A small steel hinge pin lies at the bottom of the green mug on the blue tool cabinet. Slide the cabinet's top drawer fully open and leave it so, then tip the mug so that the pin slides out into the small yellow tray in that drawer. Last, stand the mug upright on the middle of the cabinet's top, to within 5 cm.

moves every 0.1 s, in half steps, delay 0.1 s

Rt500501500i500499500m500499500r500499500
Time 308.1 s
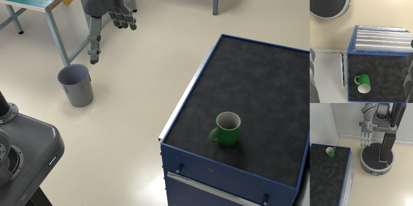C548 R450652449500600500544500590152t500408676i530590678m500590678r470590678e382569379

R504512501495496495500t500509500i500491500m500491500r500491500
R512532502487492488500t500512500i500488500m500488500r500488500
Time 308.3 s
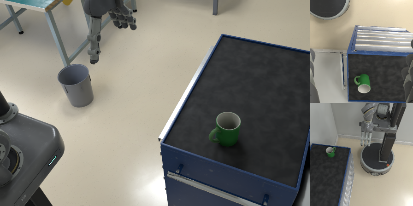C548 R450652449501600500544500590152t500409676i530589678m500589678r470589678e382569379

R518554504478486483500t500511499i500489499m500489499r500489499
R522572505469478478500t500508499i500490499m500490499r500490499
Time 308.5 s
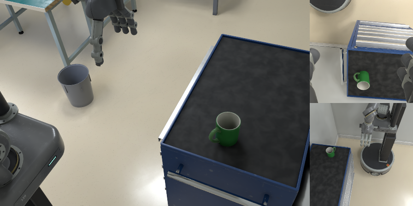C548 R452656449506600493541504591139t500417677i530579679m500579679r470579679e383569381

R524590505461472475500t500507500i500489500m500489500r500489500
R526602505455468474500t500506500i500488500m500488500r500488500
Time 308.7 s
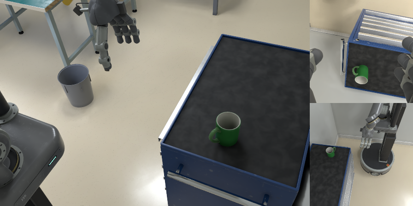C548 R455665449515597481533513594128t500422676i530573678m500573678r470573678e386570386

R524608505451466475500t500507500i500488500m500488500r500488500
R520610503451464477500t500507499i500488500m500488500r500488500
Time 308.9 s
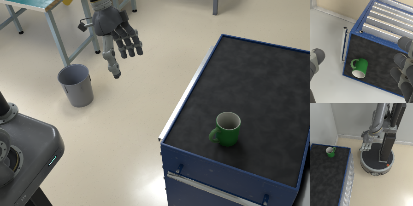C548 R458677450527590467523528593117t500426676i530566678m500566678r470566678e389573395

R516610500450462481500t500508499i500488500m500488500r500488500e514556609
R514610498449460485500t500509500i500488500m500488500r500488500e507566614
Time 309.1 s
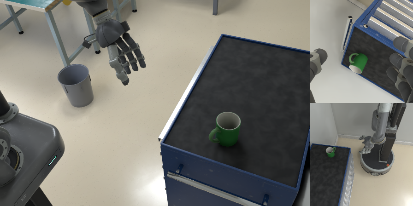C548 R461689450538581455513544589105t500430676i530559678m500559678r470559678e393578406

R514610498447460487500t500510500i500488500m500488500r500488500
R515610496449460489500t500511500i500488500m500488500r500488500
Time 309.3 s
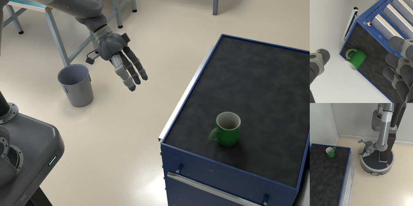C548 R462700449549569446503561580093t500435676i530551678m500551678r470551678e394585418

R515612494449458491500t500511500i500488500m500488500r500488500e512598596
R515612492449458489500t500511500i500495500m500495500r500495500e514608591
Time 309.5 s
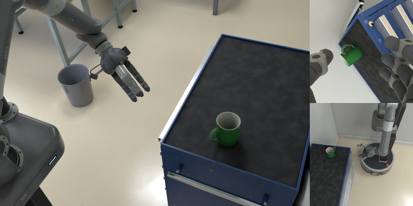C548 R464712449559556442494575566080t500441676i530544678m500544678r470544678e394595430

R517612490451460490500t500510500i500495500m500495500r500495500e522616581
R520608488455462490500t500512500i500496500m500496500r500496500e525622568
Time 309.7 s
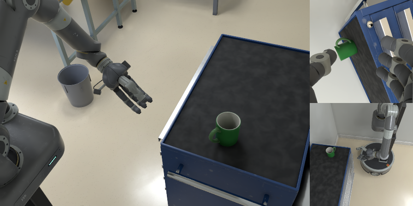C548 R466724448570542442488587548070t500447676i530540678m500540678r470540678e396607440

R522604485457466490500t500512500i500497500m500497500r500497500e527626556
R524596483461468489500t500502500e512628550
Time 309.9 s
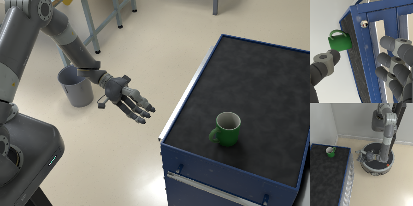C548 R469736447579530446486594531061t500453676i530538678m500538678r470538678e399620448

R524584485469474490500t500510498i500493499m500493499r500493499e493616541
R520566486477482493500t500501500i500499500m500499500r500499500e488594529
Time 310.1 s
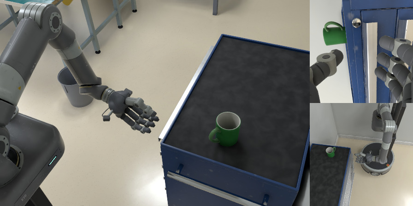C548 R472746445585519451487598515057t500456676i530537678m500537678r470537678e401634454

R515542490485488494500t500512498i500495499m500495499r500495499e494562515
R509518495t500501500i500503500m500503500r500503500e497526506
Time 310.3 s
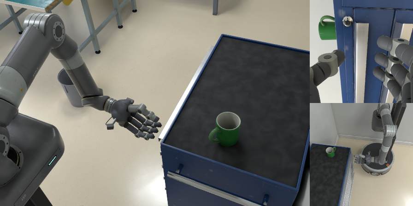C548 R474752444588513455489599507051t500460675i530534678m500534678r470534678e400645457

hold
Rt500498501
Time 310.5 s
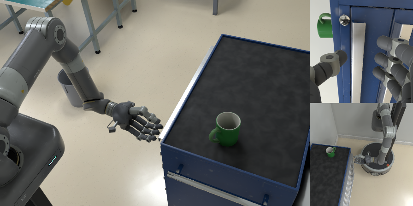C548 R475753444589511456490599505048t500463675i530534678m500534678r470534678e399649458

hold
R502500498
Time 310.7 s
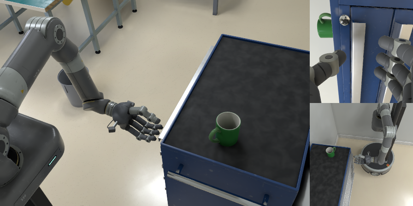C548 R475753444589512456490599505051t500462675i530536678m500536678r470536678e399649458

R509500495
R517500490
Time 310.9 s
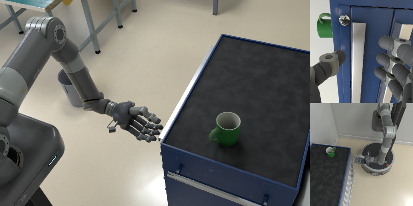C548 R475753444589512456490599505052t500461676i530536678m500536678r470536678e399649458

R524502487
R526502487
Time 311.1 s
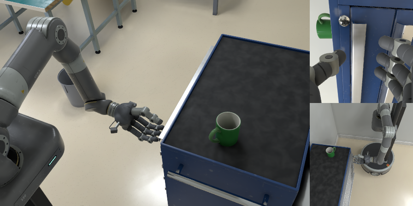C548 R477753442589512456490599505052t500461676i530536678m500536678r470536678e400649457

R528500488
R526500487
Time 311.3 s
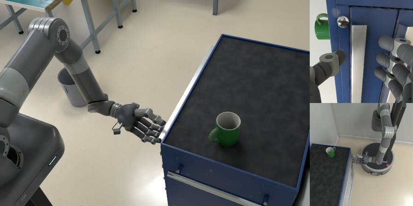C548 R480754441589512456490599505052t500461676i530536678m500536678r470536678e402649457

R522500489
R513500494
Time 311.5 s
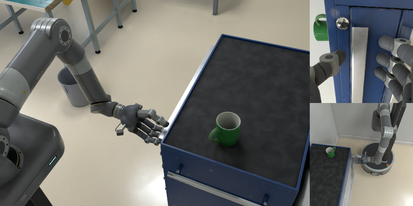C548 R483754439589512456490599505052t500461676i530536678m500536678r470536678e404649456

hold
hold
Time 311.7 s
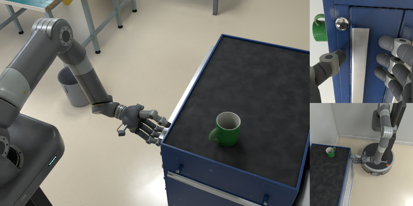C548 R484754439589512456490599505052t500461676i530536678m500536678r470536678e405650456

Rt500508500i500492500m500492500r500492500
Rt500517500i500490500m500490500r500490500
Rt500517501i500484496m500484496r500484496
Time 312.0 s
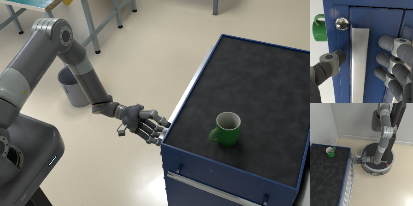C548 R484754439589512456490599505049t500463676i530535678m500535678r470535678e405649456

Rt500517499i500484495m500484495r500484495
Rt500518498i500484494m500484494r500484494
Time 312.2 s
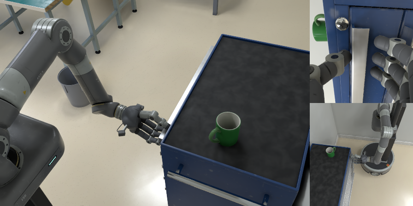C548 R484754439589512456490599505030t500473676i530526677m500526677r470526677e405649456

Rt500520497i500485494m500485494r500485494
Rt500521495i500485493m500485493r500485493
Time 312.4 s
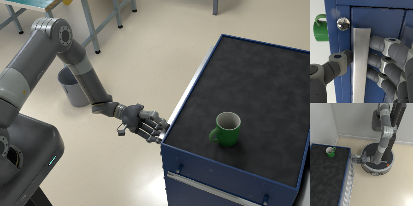C548 R484753439589511456490599505020t500475678i530518674m500518674r470518674e405649456

hold
hold
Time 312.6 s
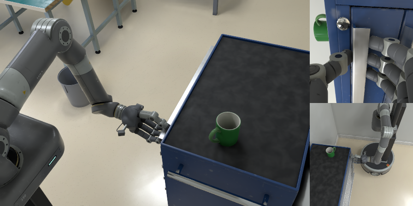C548 R484753439589511456490599505019t500475679i530517674m500517674r470518674e404650456

R502502498
Re530492488
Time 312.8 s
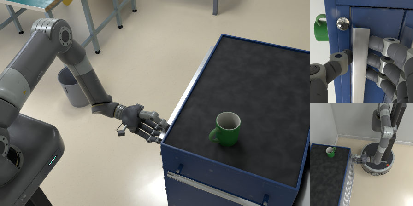C548 R484753439589510456491599505019t500475679i530517673m500517673r470517674e404650456

Re547488480
Re551490476
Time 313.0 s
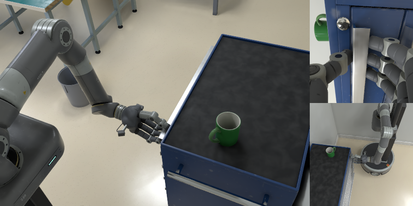C548 R484753439589510456491599505019t500475679i530517673m500517673r470517673e406650455

Re552490475
Re550492474
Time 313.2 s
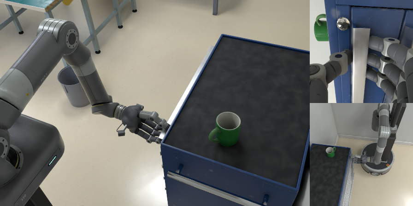C548 R484753439589510456491599505019t500475679i530517673m500517673r470517673e411650453

Re552498473
R500502498e544496475
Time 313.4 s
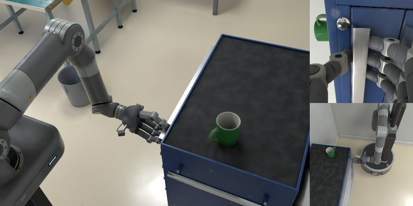C548 R484753439589510456491599505019t500475679i530517673m500517673r470517673e416650451

R496502501e522496487
R487502504e504496497
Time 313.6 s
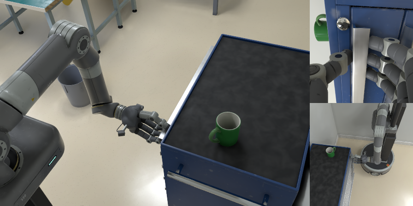C548 R484753439589510456491599505019t500475679i530517673m500517673r470517673e420650449

R472502512
R455502520
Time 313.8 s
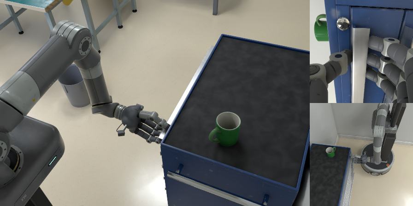C548 R484753439589510456491599505019t500475679i530517673m500517673r470517673e421650448

R431500531
R412500541
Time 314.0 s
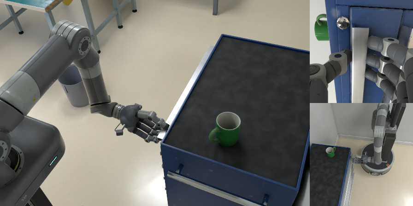C548 R481754440589511456491599505019t500474680i530516673m500516673r470516673e419650449

R401500548501500504500e453496522
R403500546503500506500e455494518
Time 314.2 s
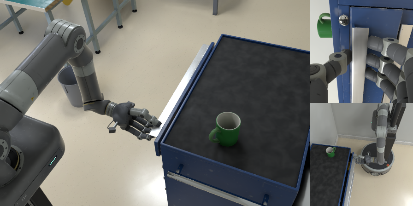C548 R472754445589511456490599505019t500474680i530516673m500516673r470516673e414650452

R405498544503500508500e455490516
R405498544505500509500e458490515
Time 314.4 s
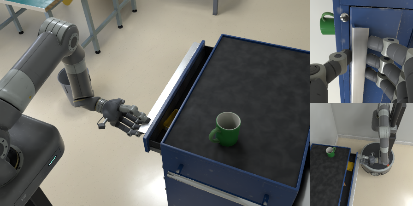C548 R462754450589513456489599506019t500474680i530516673m500516673r470516673e409650454

R403498546507500511500e462488511
R405498544506500513500
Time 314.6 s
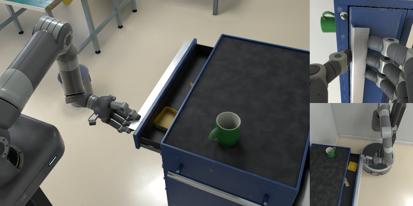C548 R452754455589515456487599507019t500474680i530516673m500516673r470516673e404650456

R407498544506500513500
R408498542506500515500
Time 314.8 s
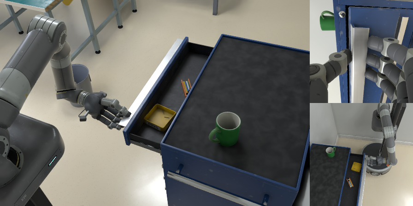C548 R442753460588519456483598509020t500474680i530517673m500517673r470517673e399649458

R408498542506500515500e469490506
R410498543506500515500e471496506
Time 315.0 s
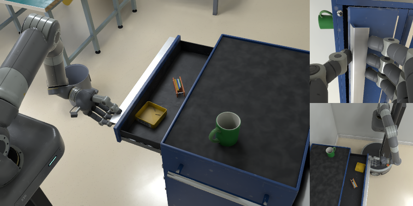C548 R433753464587523457479597510020t500474680i530517674m500517674r470517674e394648459

R410498543506500515500e483500504
R414498541506498513500e500512502
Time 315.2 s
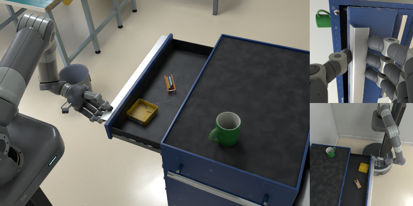C548 R423753469586527457476596512021t500473680i530517674m500517674r470517674e391648460

R425498537507498511500e504518503
R436498530505500509500e504520503
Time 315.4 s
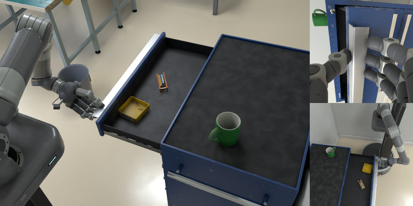C548 R414753474585532458471595514020t500472680i530516672m500516672r470515672e390649460

R450502524503500506500e502520502
R461502517501500504500e500518502
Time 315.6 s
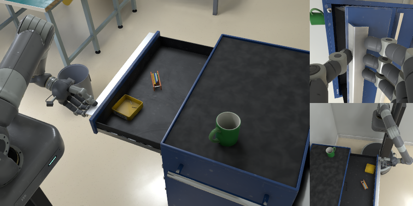C548 R407753477584535459469594516016t500473680i530513671m500513671r470513671e390651460

R470502512501500504500e496516503
R479502509e498512502
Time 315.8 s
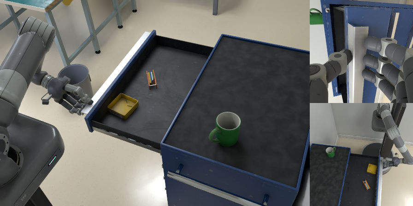C548 R403753479584536459467593516016t500473680i530513671m500513671r470513671e390653461

R483502508e504514501
R489502505
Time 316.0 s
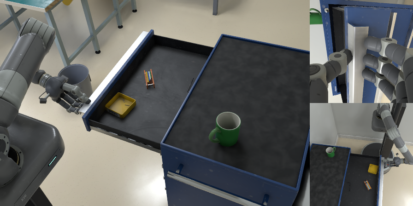C548 R400752480583537459467593517016t500473680i530513671m500513671r470513671e389654461

R494502501
hold
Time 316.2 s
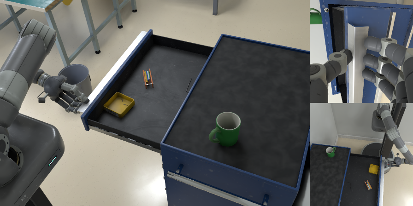C548 R399752481583537459466593517016t500473680i530513671m500513671r470513671e389655461

hold
R496504501
R494504503e502508500
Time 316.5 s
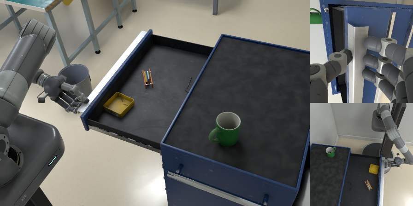C548 R399752481583537459467593517016t500473680i530513671m500513671r470513671e389655461

R492504503e508512499
R492506503e506510499
